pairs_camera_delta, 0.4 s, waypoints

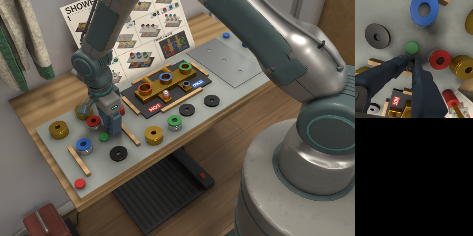R -197 25 994, 4 68 73, -65 -54 54, 14. Camera 773, -4 -68 -73

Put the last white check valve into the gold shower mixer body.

position x=+22 y=-31 z=-11 rotation rx=-0.1 ry=-6.5 rz=-6.6 grip=-7
